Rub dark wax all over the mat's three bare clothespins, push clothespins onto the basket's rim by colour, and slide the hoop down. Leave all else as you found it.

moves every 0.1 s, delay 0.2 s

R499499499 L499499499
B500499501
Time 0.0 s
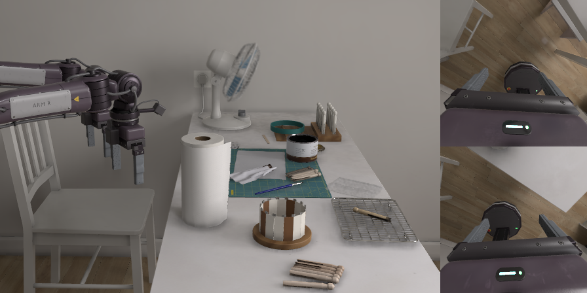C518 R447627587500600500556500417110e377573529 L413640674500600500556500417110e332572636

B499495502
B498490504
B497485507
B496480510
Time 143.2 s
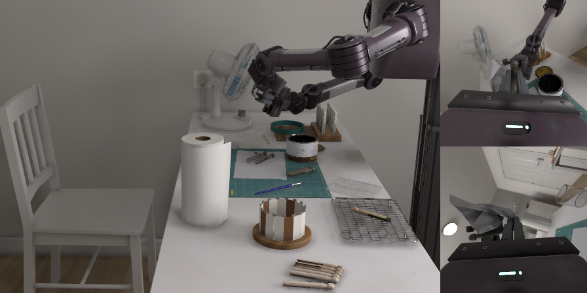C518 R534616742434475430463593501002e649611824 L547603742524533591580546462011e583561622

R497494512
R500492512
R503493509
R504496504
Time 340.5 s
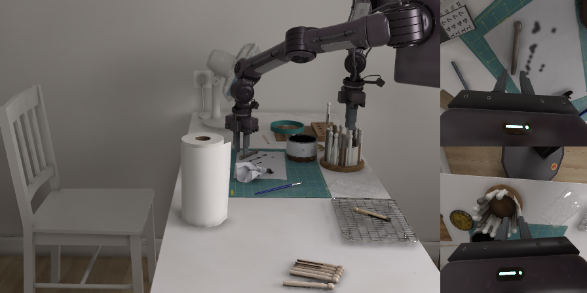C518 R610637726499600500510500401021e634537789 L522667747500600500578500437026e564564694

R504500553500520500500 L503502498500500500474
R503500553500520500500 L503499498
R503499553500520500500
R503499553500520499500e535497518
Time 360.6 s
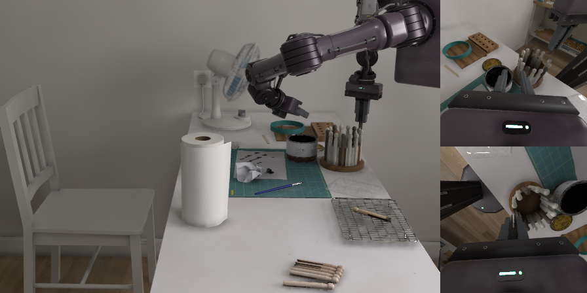C518 R620632727499600500415499553013e637534792 L573627734570548554561500421026e555561631

hold
hold
R502505500
R503511501501500499500
R502520500
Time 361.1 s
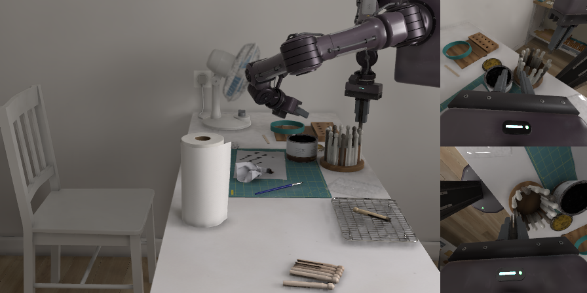C518 R620632727499600500415499553013e637534792 L573627734569548554561500421026e555561631

R501526500
R501524500
R501520500
R502516501
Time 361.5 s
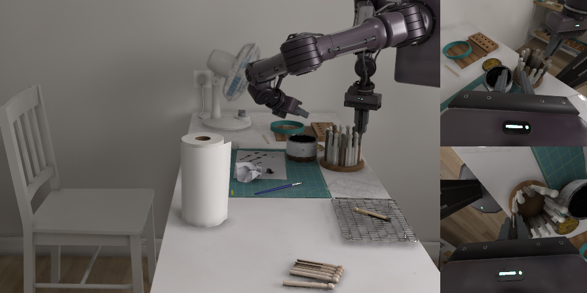C518 R620640727501600501415500553013e635539791 L573627733569548554561500421026e555561631

R503512501
R502515502
R502521502e497509498
R502520502e498510496
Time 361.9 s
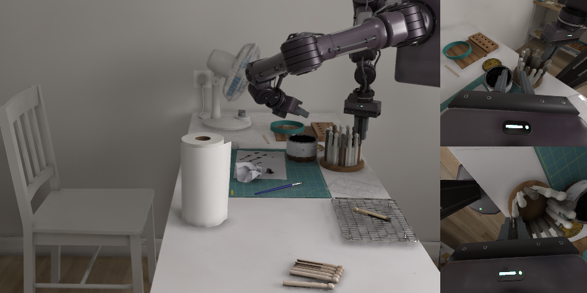C518 R620647727500600501415499552013e634544790 L573627733569548554561500421026e555561631

R502517502
R502512501
hold
R502507501
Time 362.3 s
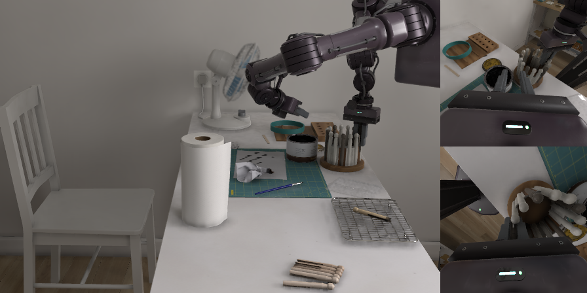C518 R620652727500600501415500552013e633546789 L573627733569548554561500421026e555561631

hold
hold
R503509502
R503513502
R503517502
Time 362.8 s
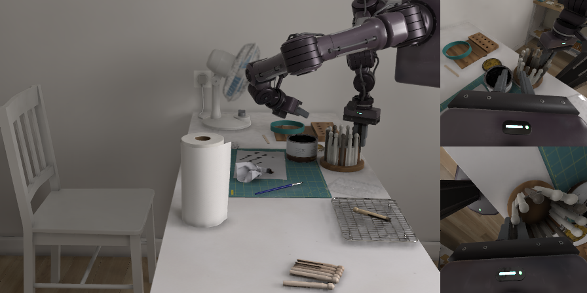C518 R620653727500600501415500552013e633547789 L573627733569548554561500421026e555561631

R502520502
R502522501
R502522501
R502519501
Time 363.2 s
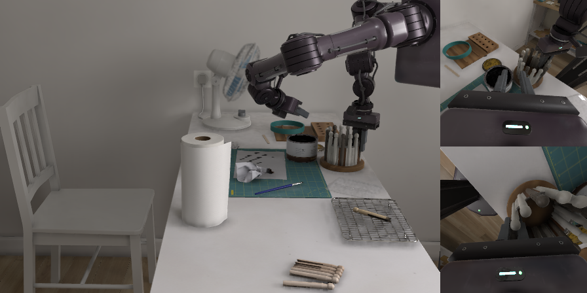C518 R620658728500600501415500552013e633550789 L573627733569548554561500421026e555561631

R502515501
R502512502
hold
R503510502
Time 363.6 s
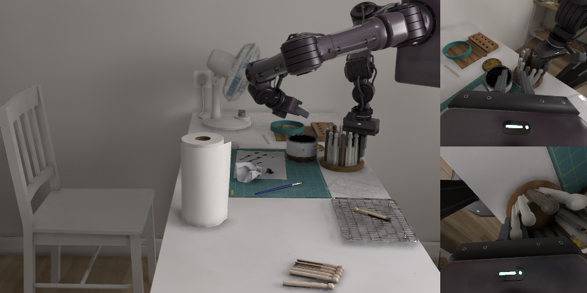C518 R620662727500600501415500552013e633553788 L573627733569548554561500421026e555561631

hold
hold
hold
R502505501
R501501500500500500510
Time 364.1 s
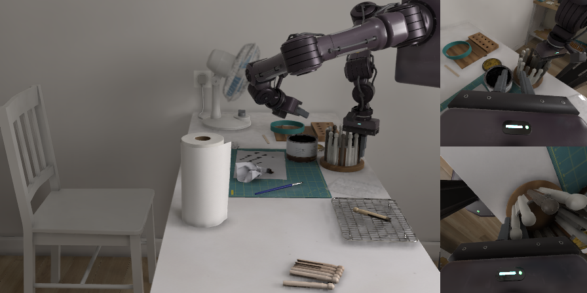C518 R620662727500600501415500552013e633553788 L573627733569548554561500421026e555561631

R501500500500500500508
hold
hold
hold
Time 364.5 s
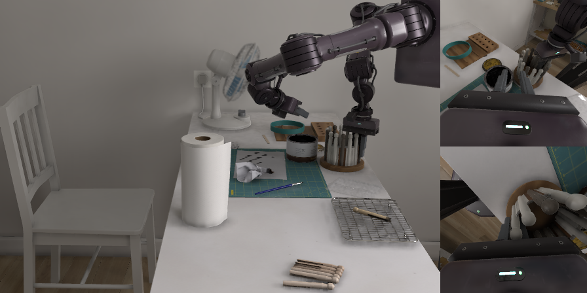C518 R620662727500600501415500552013e633553788 L573627734570548554561500421026e555561631

hold
R501498500
R501492500e499492500
R501483500
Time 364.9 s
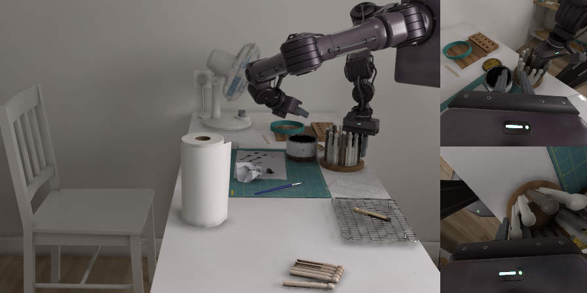C518 R620662727500600501415500552021e633553788 L573627734569548554561500421026e555561630

R501469499
R501456500
R502451501
R502453500e507469506
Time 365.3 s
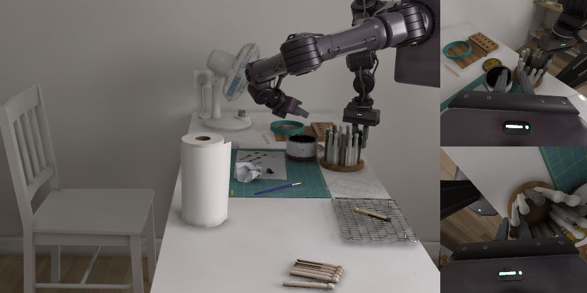C518 R620651727500600501415500552021e633548789 L573627733570548554561500421026e555561630

R502464500
R501477500
R501490500
R501497500
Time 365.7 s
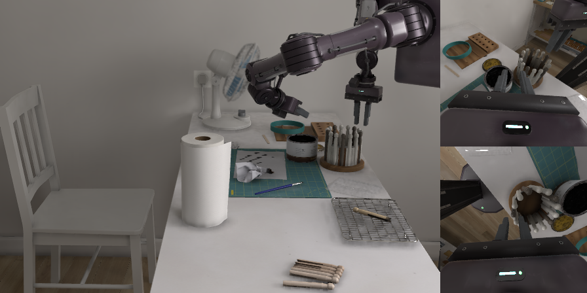C518 R620633727500600501415499552021e636535792 L573627733570548554561500421026e555561630

hold
hold
B500499500
B502492500
B504480499
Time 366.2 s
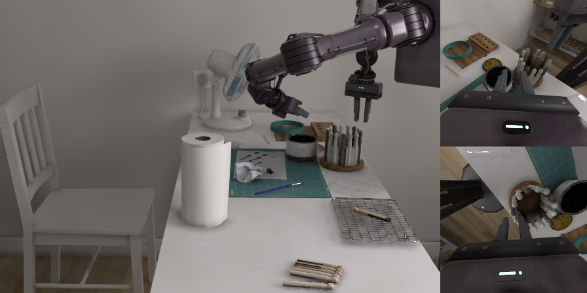C518 R620632727500600501415500552021e637534792 L573627734570548554561500421026e555561631

B507467499
B510455499
B512447499
B512443499
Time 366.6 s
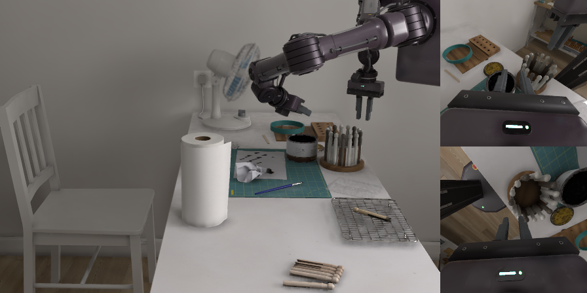C518 R624632737500600501415500552021e641534800 L577627743570548554561500421026e558561638

B512444499
B511448499
B510456499
B507466499
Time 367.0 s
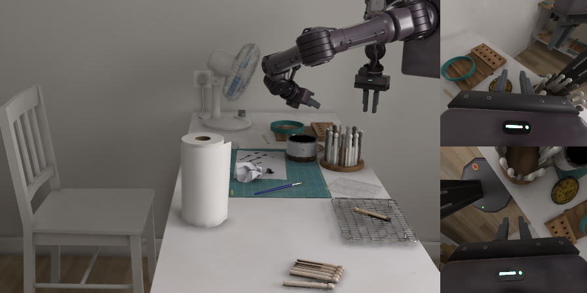C518 R636632761500600500415500553021e652534823 L589627768570548553561500420026e569561662

R500500498 B505478500
hold
hold
hold
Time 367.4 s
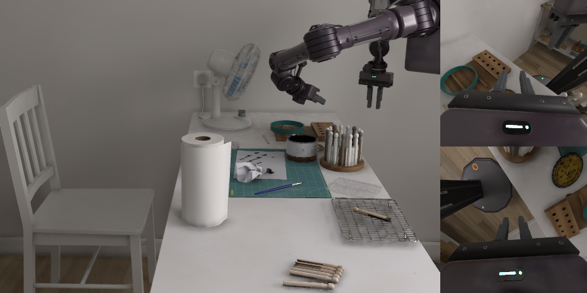C518 R642632774500600500415500553021e658534837 L595627781570548553561500420026e576561676

hold
hold
hold
hold
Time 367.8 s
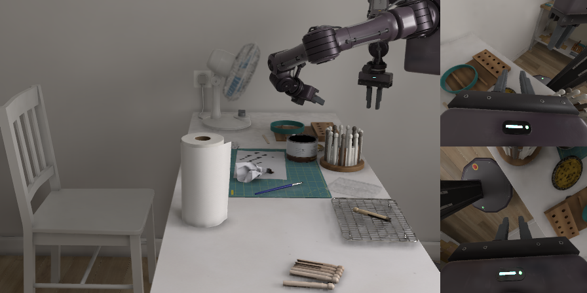C518 R641632772500600501415500553021e658534837 L593627778570548553561500421026e576561676

hold
hold
R498501504499500501539 L498502504499499501534
R494502511498501502500 L493506510497497502500
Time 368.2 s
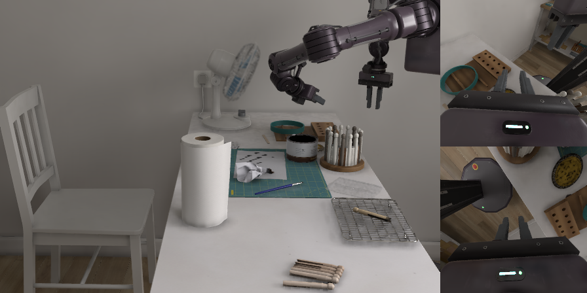C518 R641632773500600501415500553021e658534837 L594627779570548553561500420026e576561676

R488505522496502504500 L486511519495494504500
R481508530494502505500 L478517527493491506500
R476509536492502506500 L472522533491488507500
R472510540492502507500e539507528 L468524535491486508500
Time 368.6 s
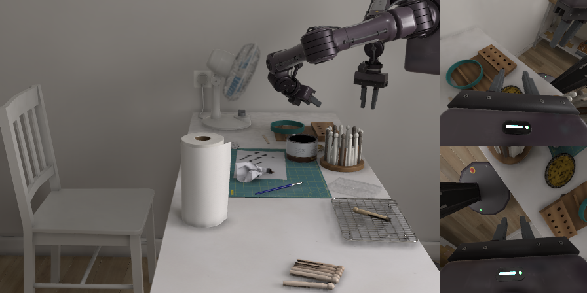C518 R637634779496600496416499554034e664535843 L589631785564554555566498425046e575562680

R471510542492502507500e538507524 L467525536491485508500
R471509541492503508500e534510519 L467524536491485508500
R472510541491503508500e529512514 L469522533492486508500
R472511542491502507500e522511510 L473519528494488507500
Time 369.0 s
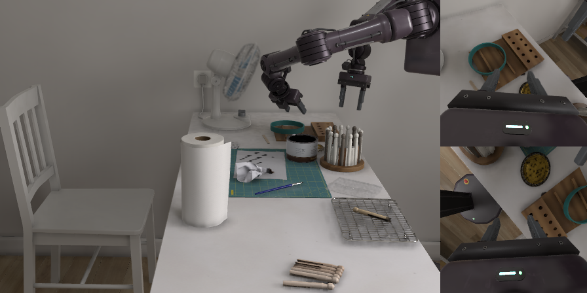C518 R624638798486598484418498558060e680538855 L574642801546568558580497440060e573566694

R471510542491502507500e515511507 L481514520496491505500
R471509542491503507500 L488508512497494503500
R472509541492503507500 L495504504498497502500
R472509540492503507500 L499500500
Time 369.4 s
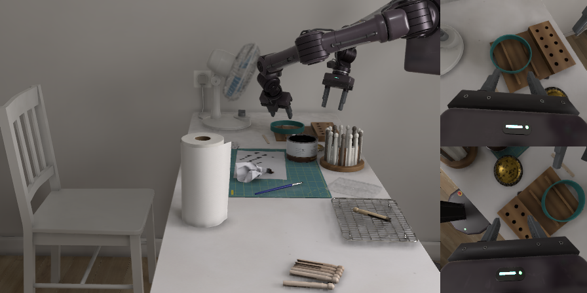C518 R611643817475592471421497561060e690543859 L564650813530576558589499454060e574568708

R471509541491502506500
R471509541491502506500
R473508538492503506500e479517491 L501500499
R477507534493503506500e477516490
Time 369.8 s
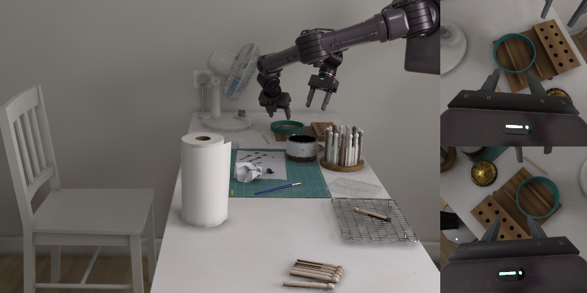C518 R598648836465585460423499564060e690550859 L563651813528577557589500455060e575568710

R483504525495502505500
R490502515497501503500
R495501507
hold
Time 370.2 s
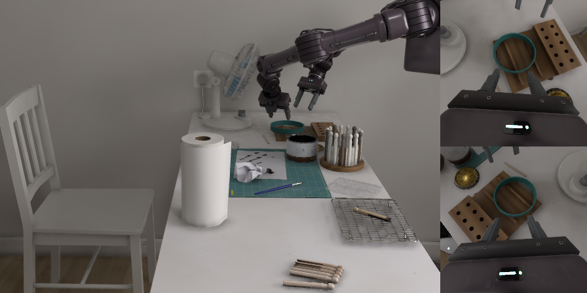C518 R588651849458578453425500566060e683556856 L563651814529577557589500455060e575568710

R501499499500500500500
hold
hold
hold
hold
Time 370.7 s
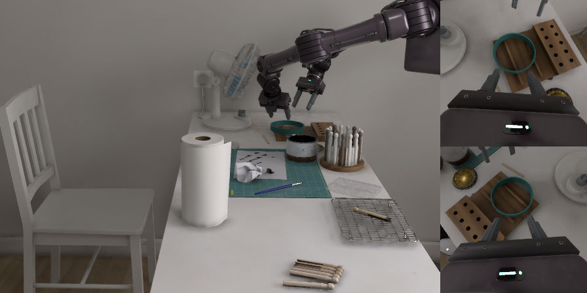C518 R587651850457577452425500566060e681558854 L563651813529577557589500455060e575568710

R501499498
L501498498
hold
hold
hold
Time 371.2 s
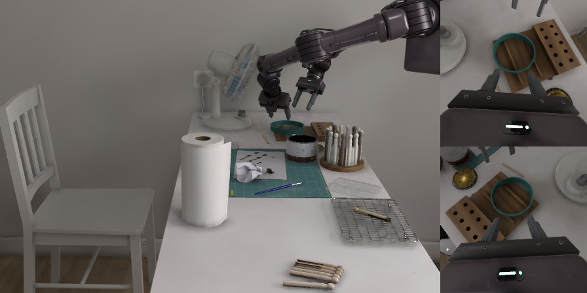C518 R587651850457577452425500566060e681558854 L563651813529577557589500455060e575568710

R500503498 L501505499
R500509496 L501511500
R499518495 L501518500
R497523495 L501523500
R498524495 L501525500
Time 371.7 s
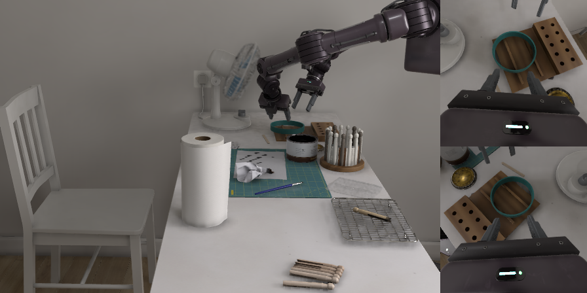C518 R587653849458577452425500566060e680559854 L563653813529577557589500455060e575569711

R499521496 L501521500
R501515497 L502515499
R501509498 L502509499
R500504497 L503504502
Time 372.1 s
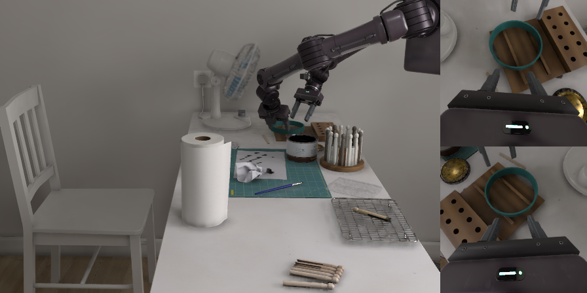C518 R586664848458577452425500566060e675566849 L563664814529577557589500455060e578574715

R498501494 L504501504
R497499492 L506499506
R496498491 L507498507
R497498493 L505498505
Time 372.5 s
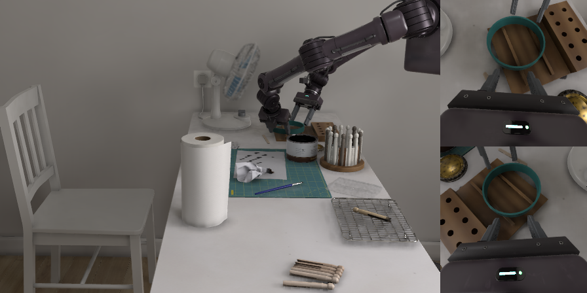C518 R585667847458577452425500566060e674569847 L563667815529577557589500455060e579575718

R499497495 L503497502
R499490495 L504490502
R499482495 L504482502
R500471495 L504471502
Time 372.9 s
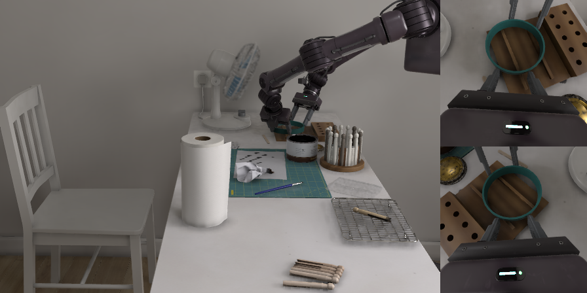C518 R583667845458577453425500567060e673568847 L565667817528577557590500456061e580576719

R500463495 L504462502e492482492
R500457495 L504456502e491479492
R500455495 L504455501
R500458496 L504457502
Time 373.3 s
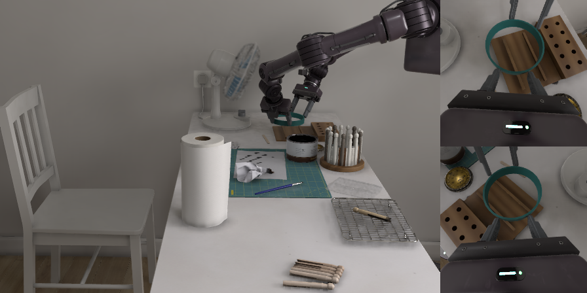C518 R583655845457577453426499567060e678561852 L564655817528577557590500456061e576570714

R499464496e501479503 L504463502
R499474496e499487501 L504474502
R499484495e498495499 L504484502
R500492495e496498499 L504492502
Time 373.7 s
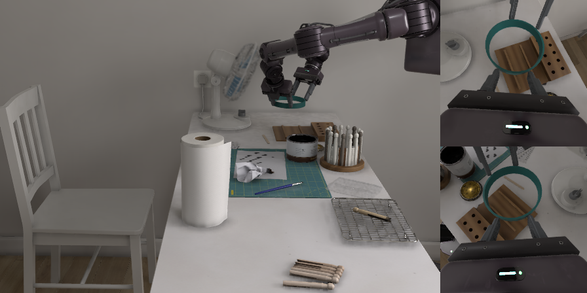C518 R584638845457578453426499567060e682551856 L565638817528577557590500456061e573563709

hold
L504498502
hold
L504498501
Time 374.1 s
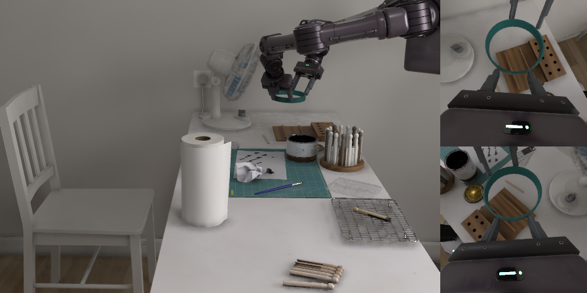C518 R584634845457578453426500567060e683548857 L565634817528577557590500456061e573561709

R501499491 L505498497
R503498485 L508498491
R507498475 L512498482
R511498467 L515498473
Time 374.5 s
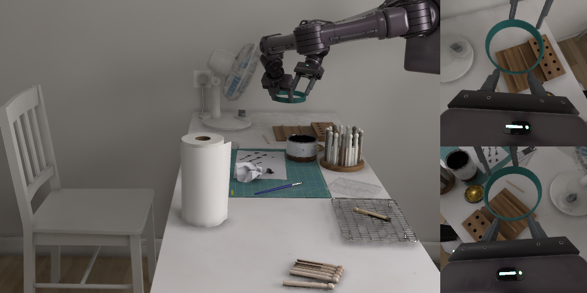C518 R584634844457577453426500567060e684548857 L565634816528577557590500456061e573561708

R514499459 L518498466
R515499454 L519499461
R515499453 L519499459
R515499453e505502501 L519499460
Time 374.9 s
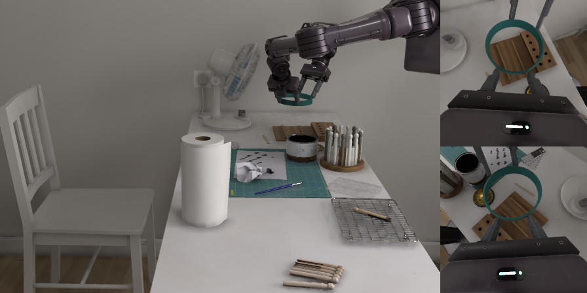C518 R589634830457578453426499567060e689549859 L570634802528578557590500456061e572561694

R516499454e502503501 L520499460
R516498453e501504500 L520499460
R516498453e498505499 L520498460
R516498453e498504499 L520499460
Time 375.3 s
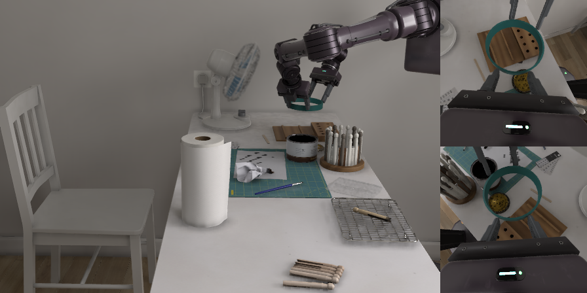C518 R596634811457578454426499567060e694550860 L577634783528577557590500456061e576560675

R516499453e494505498 L520499460
R517499454 L521499460
R516498454 L520499460
R516499453 L520500460
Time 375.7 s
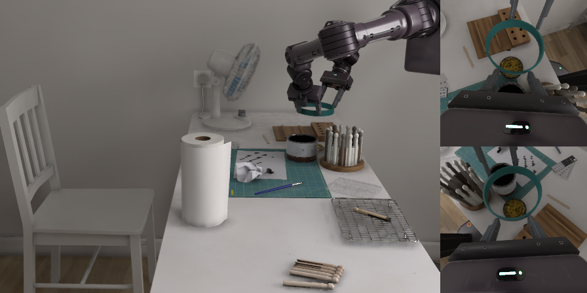C518 R603634792457578454426499567060e694552860 L584634765528577557590500456061e583556658

R517499454 L520499460
R517498454e483508493 L521499460
R517498454e480508491 L520499460
R517499454e478510489 L520499461
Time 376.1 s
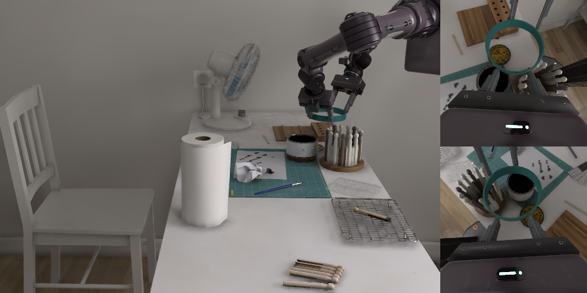C518 R609634776457578454426499567060e690555858 L590634748528577557590500456061e595549644

R516499457e478510488 L519499463
R515499460e478510487 L519499466e529484485
R511499468e482509489 L515499474
R508499477e487507491 L511499484
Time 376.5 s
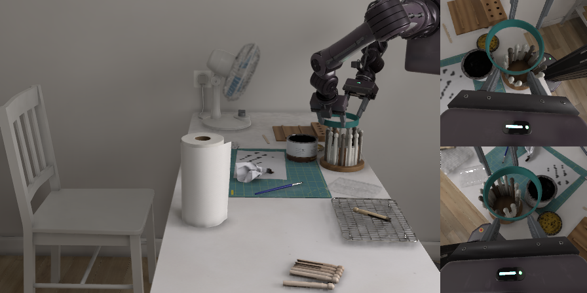C518 R617634756457578454426499567060e681559854 L598634728528577557590500456061e608539634

R505498487e492503494 L508499493
R502499493 L506499500
R501499496
L504498503
